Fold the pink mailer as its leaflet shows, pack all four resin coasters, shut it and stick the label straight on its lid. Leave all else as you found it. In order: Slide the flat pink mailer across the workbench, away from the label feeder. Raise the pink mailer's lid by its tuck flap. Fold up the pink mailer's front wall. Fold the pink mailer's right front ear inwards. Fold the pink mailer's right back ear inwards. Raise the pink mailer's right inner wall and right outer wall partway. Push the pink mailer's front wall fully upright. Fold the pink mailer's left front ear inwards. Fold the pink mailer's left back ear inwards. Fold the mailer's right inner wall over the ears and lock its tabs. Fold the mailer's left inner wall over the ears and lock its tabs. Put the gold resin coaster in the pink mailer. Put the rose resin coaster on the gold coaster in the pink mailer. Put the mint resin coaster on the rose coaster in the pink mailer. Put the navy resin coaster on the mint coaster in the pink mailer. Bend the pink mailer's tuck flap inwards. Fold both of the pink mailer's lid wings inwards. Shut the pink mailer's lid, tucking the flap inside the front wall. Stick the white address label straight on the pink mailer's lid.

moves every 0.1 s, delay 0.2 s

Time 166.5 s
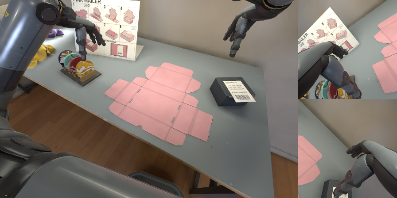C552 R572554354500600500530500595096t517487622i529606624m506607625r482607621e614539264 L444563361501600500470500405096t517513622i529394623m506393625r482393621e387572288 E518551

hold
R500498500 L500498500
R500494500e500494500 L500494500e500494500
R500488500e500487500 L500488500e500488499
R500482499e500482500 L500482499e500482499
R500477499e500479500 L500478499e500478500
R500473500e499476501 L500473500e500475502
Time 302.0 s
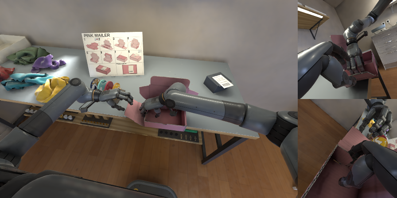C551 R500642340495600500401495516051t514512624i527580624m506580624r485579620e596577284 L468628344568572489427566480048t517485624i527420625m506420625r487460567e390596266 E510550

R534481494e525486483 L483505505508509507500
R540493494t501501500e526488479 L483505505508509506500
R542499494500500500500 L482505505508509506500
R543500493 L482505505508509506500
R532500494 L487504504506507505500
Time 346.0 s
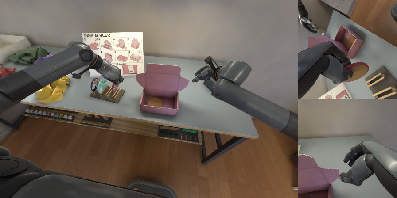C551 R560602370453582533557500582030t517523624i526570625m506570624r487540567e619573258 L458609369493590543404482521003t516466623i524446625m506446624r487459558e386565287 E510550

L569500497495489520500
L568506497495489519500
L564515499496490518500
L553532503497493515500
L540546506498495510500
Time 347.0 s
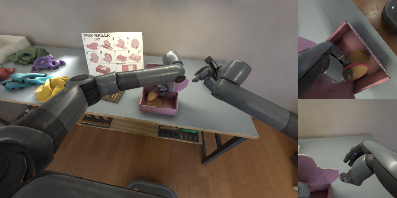C551 R560602370453582533557500582030t517523624i526570625m506570624r487540567e618573258 L514629366438575521423436503003t516466623i524446625m506446624r487458557e447573318 E510550

L506508499
L507506499
L507506499
L504504499
hold
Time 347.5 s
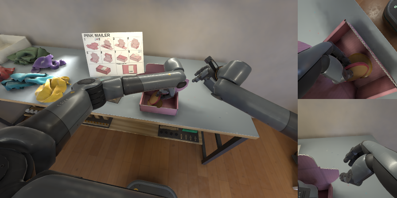C551 R560602370453582533557500582030t517523624i526570625m506570624r487540567e619573258 L516636366438576520423436503003t516466623i524446625m506446624r487458557e450576317 E510550

hold
hold
L500501499500500499500t501494499i500504499m500503499
L500503499499501498500t500501500i500501500m500501500
L499506499499501494500i500499500m500499500
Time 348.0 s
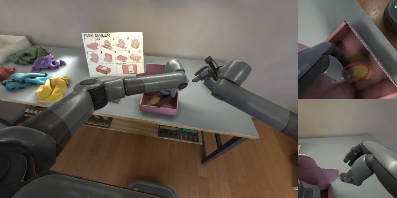C551 R560602370453582533557500582030t517523624i526570625m506570624r487540567e619573258 L517638365438576521423437503003t516466623i524446625m506445624r487458557e452576317 E510550

L498508500499501490500t500501500i500498500m500498500e484505499
L499508500498501490500t500502500i500498500m500498500
L500508500498502491500t500503500i500497500m500498500
L500509499499502492500t501509500i501485500m500489499r500501503
L501508499499501492500t501513500m500485499r500501505
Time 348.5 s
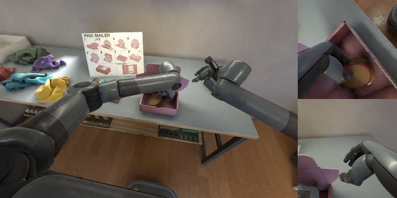C551 R560602370453582533557500582030t517523624i526570625m506570624r487540567e619573258 L518641365450584520415448506009t516468623i524443625m506442625r487458557e446579317 E510550

L505506499499501492500t501509500i501490499m500488499r500502506
L509503498499501492500t500502500m500495500r500501506
L511502498498501492500t500497500
L511499498498501493500m500502500r500500503
L507487496499501496500m500502500
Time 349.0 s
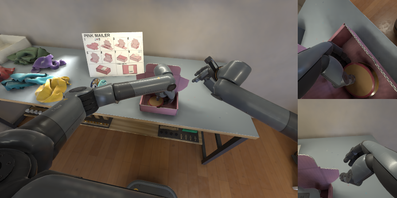C551 R560602370453582533557500582030t517523624i526570625m506570624r487540567e619573258 L521645364463591519408461508034t517479623i526430624m506428624r487460565e442582315 E510550

L501474493
L494468493
L487469494
L476465494501501498500
L463462495502502496500
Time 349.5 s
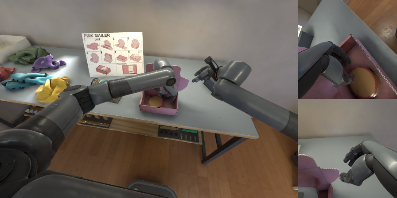C551 R560602370453582533557500582030t517523624i526570625m506570624r487540567e619573258 L522634362468593518406466510030t517476623i526430624m506430624r487460567e439581315 E510550

L449471498504504494500
L440484502504505493500
L436492505504505493500
L436494506504504493500e446488468
L437494506505504493500
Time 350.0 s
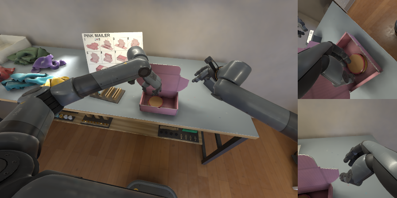C551 R560602370453582533557500582030t517523624i526570625m506570624r487540567e619573258 L497619362479594527404475514030t517476623i526430624m506430624r487460567e415577309 E510550

L437494506505505493500
L437495507504505492500
L437495509504505492500
L437496510505505493500
L438497512505505493500
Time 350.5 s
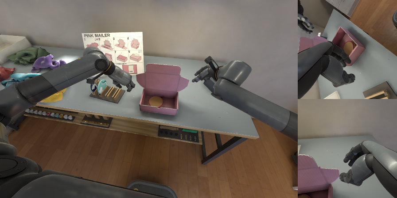C551 R560602370453582533557500582030t517523624i526570625m506570624r487540567e619573258 L463616366495593537403487520030t517476623i526430624m506430624r487460567e389569290 E510550

L438497513505504493500
L440499515505504493500
L446507518505504494500
L456516521503504495500
L476523521502502498500
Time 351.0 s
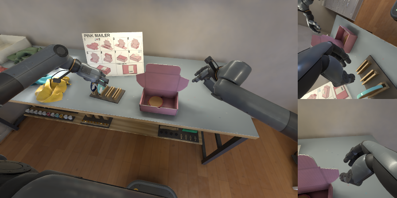C551 R560602370453582533557500582030t517523624i526570625m506570624r487540567e619573258 L430615374511588546404498527030t517476623i526430624m506430624r487460567e380565277 E510550

L496524517
L504515509
L503504502500500501500
hold
hold
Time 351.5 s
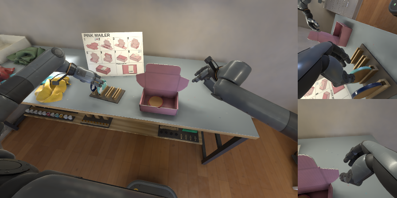C551 R560602370453582532557500582030t517523624i526570625m506570624r487540567e619573257 L421625381515586548404501529030t517476623i526430624m506430624r487460567e385573282 E510550

L500508504t500498500i500502500m500502500
L501515509t500496500i500504500m500504500
L502518511
L501516509t500496500i500504500m500504500
L500510505t500497500i500504500m500504500e505502507
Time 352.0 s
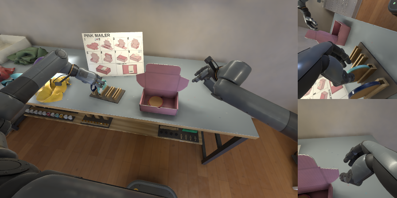C551 R560602370453582533557500582030t517523624i526570625m506570624r487540567e619573258 L422629384515587548404500529025t517474623i525432624m506432624r487460567e387575284 E510550

Lt500497500i500504500m500504500e501498503
Lt500497500i500504500m500504500
Lt500497500i500504500m500504500
Lt500496500i500504500m500504500
Li500504500m500504500
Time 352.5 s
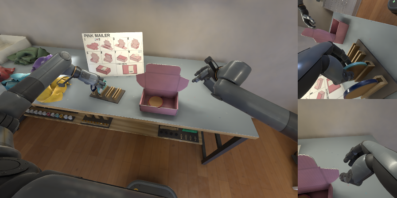C551 R560602370453582533557500582030t517523624i526570625m506570624r487540567e619573258 L422633386515587548404500530015t517469623i525438624m506438624r487460567e390577287 E510550

Lt500496500i500504500m500504500
Lt500496500i500504500m500504500
Lt500498500i500504500m500505500
Li500501500m500501500
L500497500t500493498i500502499m500502499r500500499
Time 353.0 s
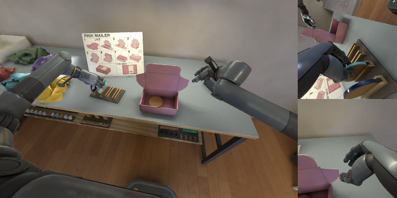C551 R560602370453582533557500582030t517523624i526570625m506570624r487540567e619573258 L422633386515587548404500529006t517465624i524443625m506444625r487460567e390577287 E510550

L500492500t501487496i500504498m500504497r500500497
L500481500t501486496i500505498m500505497
L500468499i499507498m500507497r500500497
L503464498r500500497
L509467497r500500497
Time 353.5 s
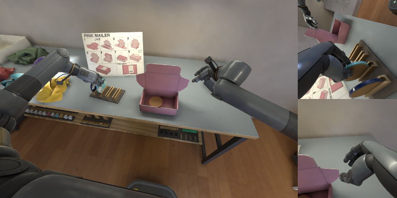C551 R560602370453582532557500582030t517523624i526570625m506570624r487540567e619573257 L422627386515587548404500529003t517464623i524443625m506444625r487460564e389575286 E510550

L522473490499500501500r500500497
L537477481499498503500e488484488
L549484473498496508500r500499497
L555491469496494513500
L559496471496492516500
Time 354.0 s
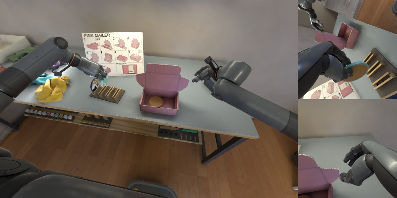C551 R560602370453582532557500582030t517523624i526570625m506570624r487540567e619573257 L434611380510588547404497527003t517464624i524444625m506444625r487460560e385568283 E510550

L562498476496491517500r500499499
L564499482495491516500
L565499489495491516500
L565499493495491517500r500499499
L566499495496491517500
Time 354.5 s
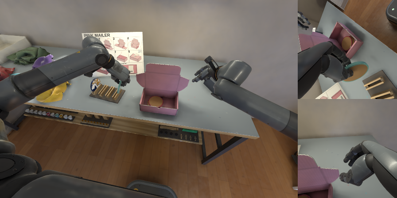C551 R560602370453582533557500582030t517523624i526570625m506570624r487540567e619573258 L466609367477590538406469515003t517464624i524444625m506444625r487458557e389565292 E510550

L566503496496491517500
L564509498496491517500
L558520501497493515500
L547536504498495509500
L534542505499497504500e542509502
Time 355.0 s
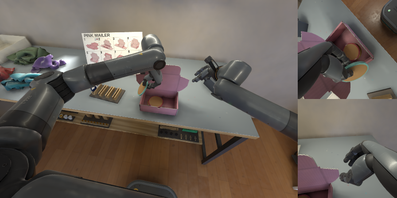C551 R560602370453582533557500582030t517523624i526570625m506570624r487540567e619573258 L500612364444579524419441505003t517464624i524444625m506444625r486457556e425568317 E510550

L521537505
L511527504
L504521502
L503515500
L505511499
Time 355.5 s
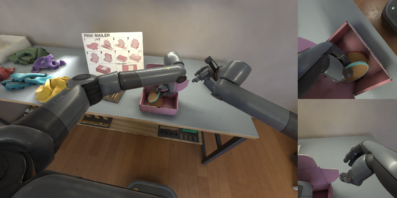C551 R560602370453582533557500582030t517523624i526570625m506570624r487540567e619573258 L514630366438576520423436503003t517464624i524444625m506444625r486457556e448572319 E510550

L506508499
L507507499
L506505499
L503502499501501500500
hold
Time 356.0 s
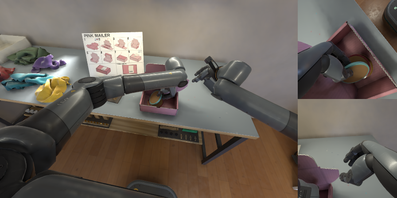C551 R560602370453582533557500582030t517523624i526570625m506570624r487540567e619573258 L518635365438576520423436503003t517464624i524444625m506444625r486457556e451575318 E510550

L499500500500500500500
hold
hold
L500501500500500499500t501494498i500504499m500504498
L500503499499500497500t500499500i500501500m500501500
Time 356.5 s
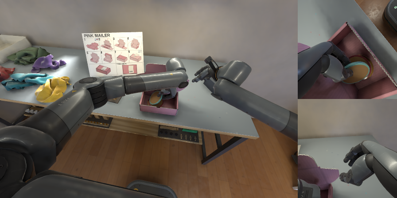C551 R560602370453582533557500582030t517523624i526570625m506570624r487540567e619573258 L518636365438576521423436503003t517464624i524444625m506444625r486457556e452575318 E510550

L499505499499501493500t500501500i500499500m500499500
L498508499499502491500t500502500i500499500m500498500
L499509500498502491500t500502499i500498499m500498499
L500509500498501491500t500503499i500497499m500498499
L501509499499501491500t500508500i501490500m500491499r500501504
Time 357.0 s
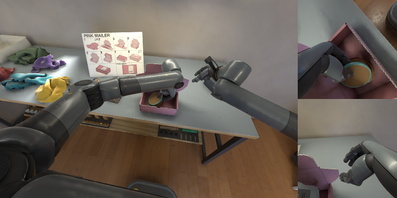C551 R560602370453582533557500582030t517523624i526570625m506570624r487540567e619573258 L518639365446582520417444505008t516466624i524442625m506441626r486457556e447577317 E510550

L501508499499501492500t501513500i501486500m500487499r500502506
L504505499499501492500i501491500m500487499r500502507
L509502499499501492500t500504500i500497500m500491499r500501505
L511502498498501492500t500499500m500498500r500500504
L511499497499501493500m500503501
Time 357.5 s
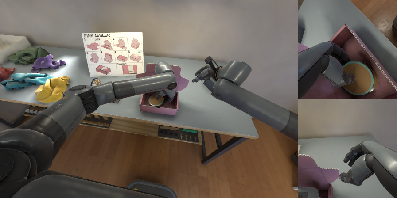C551 R560602370453582533557500582030t517523624i526570625m506570624r487540567e619573258 L520642365460590519409458508034t517478623i526429625m506427624r487460563e442581315 E510550

L506487495499501496500m500505501r500500502
L501473494
L493468494
L484469493500500500500
L468467494501501498500e463488498
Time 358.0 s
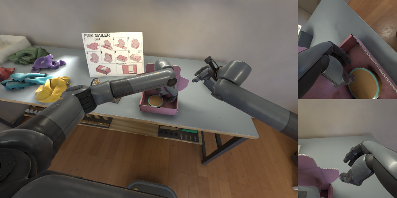C551 R560602370453582533557500582030t517523624i526570625m506570624r487540567e619573258 L523635363468593518406466510030t517477623i526430625m506430625r487460567e440581315 E510550

L453466496502502496500
L440476500503504494500
L433487504504505493500
L430493506504505493500
L430494506504505493500
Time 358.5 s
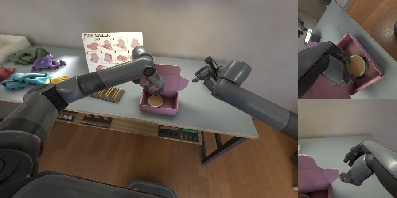C551 R560602370453582533557500582030t517523624i526570625m506570624r487540567e619573258 L500620362476594524405472512030t517477623i526430625m506430625r487460567e418576311 E510550

L430494507505504493500
L431494508505504493500
L432495509505505493500
L432496511505505493500
L432497513505505492500
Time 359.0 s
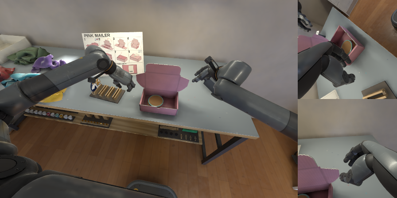C551 R560602370453582533557500582030t517523624i526570625m506570624r487540567e619573258 L463616366492593535403484519030t517477623i526430625m506430625r487460567e390569291 E510550

L432497515505505492500
L433498516505505493500
L434499517505505493500
L439506520504504494500
L449515523503503496500e512513518
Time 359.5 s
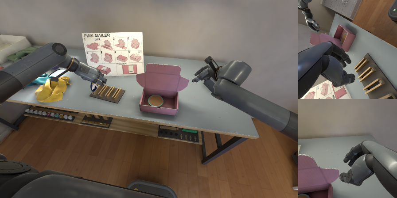C551 R560602370453582533557500582030t517523624i526570625m506570624r487540567e619573258 L426614374509589545404496526030t517477623i526430625m506430625r487460567e381564277 E510550

L473523522
L495525518
L504517510
L503505503501500501500
hold
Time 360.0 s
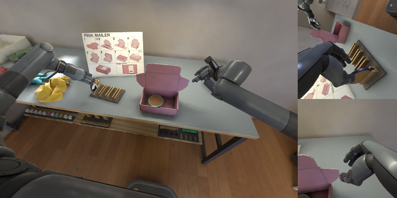C551 R560602370453582533557500582030t517523624i526570625m506570624r487540567e619573257 L409624384516587547404501530030t517477623i526430625m506430625r487460567e387571285 E510550

hold
hold
hold
L501508505t500496501i499506500m500505500
L501515509
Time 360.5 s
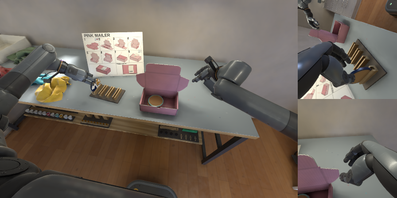C551 R560602370453582533557500582030t517523624i526570625m506570624r487540567e619573258 L409625384515586548404500530030t517477623i526430625m506430625r487460567e387572286 E510550

L502518512t500496500i499506500m500506500
L502517511t500494500i499506500m500506500
L502510507t500494500i499506500m500506500
Li499507500m500506500
Lt500494500i499507500m500506500
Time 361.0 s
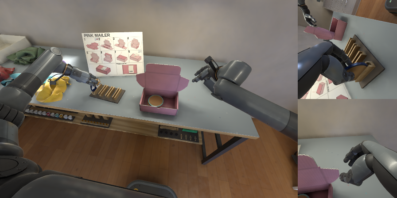C551 R560602370453582533557500582030t517523624i526570625m506570624r487540567e619573257 L410632389515587548405500530016t517471624i525438625m506438625r487460567e392575291 E510550

Lt500494499i499507499m500506499
Lt500494499m500506499
Lm500502499
Lt501490497i500506498m500503498r500500498
Lt501485495i499508497m500505497r500500497
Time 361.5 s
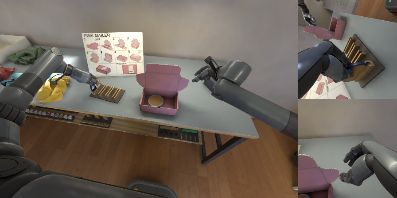C551 R560602370453582533557500582030t517523624i526570625m506570624r487540567e619573258 L410633389515587548404500530005t517466624i524445625m506445625r487460567e393576292 E510550

L500499500
L500494500r500500497
L500486500m500506497r500500497
L500475499
L500465498r500500497
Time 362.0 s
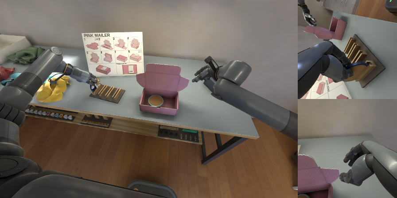C551 R560602370453582533557500582030t517523624i526570625m506570624r487540567e619573257 L410631389515587548404500530003t517464624i524445625m506445625r487460563e393575292 E510550

L505465497e491485495
L513470495e490485492
L529476487499499501500r500499498e487490486
L543481479499498503500e485492481
L553488474498496508500e486486482
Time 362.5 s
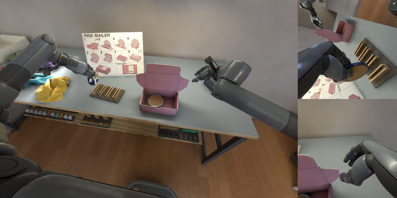C551 R560602370453582533557500582030t517523624i526570625m506570624r487540567e619573258 L414614388514587548404500529003t517465624i524445625m506445625r487460559e389569289 E510550

L557495472496494512500t502487495r500499498
L559499472495493514500
L559499474496492515500
L560498478496492515500
L561498482496492515500
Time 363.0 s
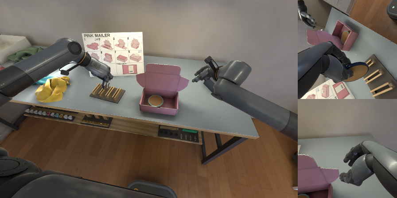C551 R560602370453582533557500582030t517523624i526570625m506570624r487540567e619573258 L443610374492590543404482520003t517465623i524445625m506445624r487458556e383563283 E510550

L563499487496492515500
L564499490496492515500
L564499493496492515500
L564500496496492515500
L563504497496492515500
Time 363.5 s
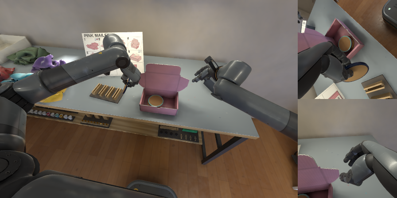C551 R560602370453582533557500582030t517523624i526570625m506570624r487540567e619573258 L476609365461586532411456509003t517465623i524445625m506445624r486458556e400567302 E510550

L561510498497493514500
L553525502498496509500
L542537505500498504500e547508505
L528538506e531509500
L517530505
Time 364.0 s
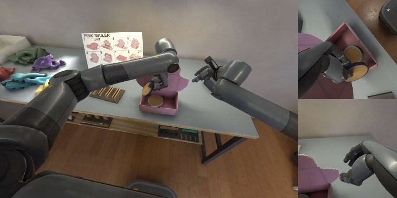C551 R560602370453582533557500582030t517523624i526570625m506570624r487540567e618573258 L507617364438576520423436503003t517465623i524445625m506445624r486458556e436569319 E510550

L508523503
L503518501
L503512500
L505508499
L507507498
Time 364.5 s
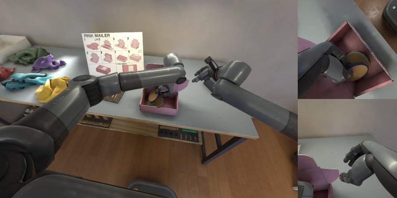C551 R560602370453582533557500582030t517523624i526570625m506570624r487540567e619573258 L514631366438576520423436502003t517465623i524445625m506445624r486458556e448573319 E510550

L507506498
L504504499
hold
L500500500
hold
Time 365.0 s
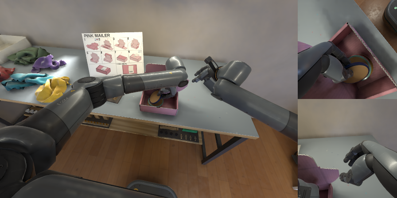C551 R560602370453582533557500582030t517523624i526570625m506570624r487540567e619573258 L517634365438576521423436503003t517464623i524445625m506445624r486458556e451574318 E510550

Lt502490497i499507497m500504498
Lt501497499i500502499m500501499
L500502499499500498500t500501500i500499500m500499500
L499505499499501494500t500501500i500499500m500499500
L498507499498502490500t500502500i500498500m500498500
L499508500498502490500t500502500i500498500m500498500
L500509500499501491500t500506500i501493500m500494500r500501502
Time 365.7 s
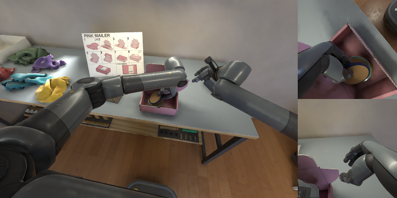C551 R560602370453582533557500582030t517523624i526570625m506570624r487540567e618573258 L518635365441578520420440504006t517466623i524443625m506443625r486458556e449576318 E510550

L501509500499501492500t500513500i501487499m500487499r500501505
L501508499498501492500t500511500m500488499r500502506
L505505498498501492500t500505500i501493500m500494500r500501506
L509502499499501492500t500499500i500498500r500501505
L511502498499502492500t500498500r500500504
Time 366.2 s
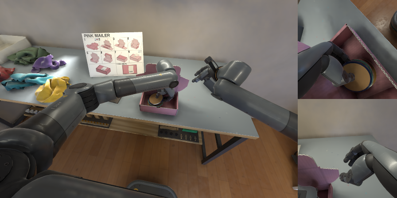C551 R560602370453582533557500582030t517523624i526570625m506570624r487540567e619573258 L518640365456588519411454507029t517477623i525432625m506431624r487459561e442580316 E510550

L511500497499501493500
L506487496500501496500
L501474494
L495474494500500500500
L492478494500498499500
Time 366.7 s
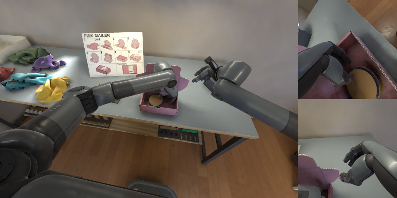C551 R560602370453582533557500582030t517523624i526570625m506570624r487540567e619573258 L523639364468593518407466510030t517476623i526430625m506430625r487460566e441582315 E510550

L487476492501492496500
L484470491503485492500
L485466491505479489500e466499492
L488464492506475488500
L492462494506474488500
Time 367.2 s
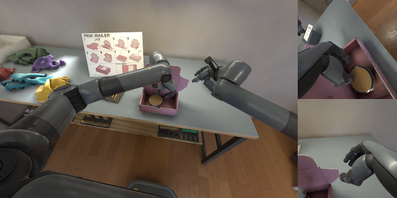C551 R560602370453582532557500582030t517523624i526570625m506570624r487540567e618573257 L518624360472594517404472498030t517476623i526430625m506430625r487460566e430580314 E510550

L494462496506474487500
L495462500506474487500
L496462504506473487500
L497463510506473487500
L498465515506474487500
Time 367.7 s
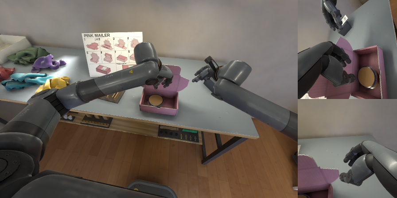C551 R560602370453582533557500582030t517523624i526570625m506570624r487540567e619573258 L514603358487597518413497450030t517476623i526430625m506430625r487460566e418580309 E510550

L499467519506474487500
L499470523506474487500
L501480529507474487500
L503491532507475488500
L504499528506479490500
